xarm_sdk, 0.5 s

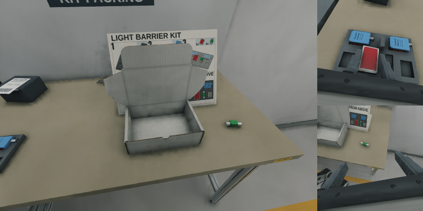R 318 -330 271, 66 34 -67, 61 -76 21, 110. L 179 602 47, 75 31 -59, 30 -95 -11, 39. Base. Head 10 42. Camera 122 15 394, 73 13 -67, 17 -98 0
right.set_servo_cartesian([318.1, -329.8, 270.7, 162.3, -45.4, 51.8])
right.set_gripper_position(850)
left.set_servo_cartesian([178.8, 602.1, 47.0, -169.2, -53.0, 8.9])
left.set_gripper_position(301)
base.move(0.0, 0.0, 0.0)
head.move(10.0, 42.0)

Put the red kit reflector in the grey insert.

right.set_servo_cartesian([318.0, -329.9, 270.7, 162.2, -45.4, 51.8])
left.set_servo_cartesian([177.1, 603.4, 38.6, -169.2, -53.0, 9.4])
left.set_gripper_position(225)
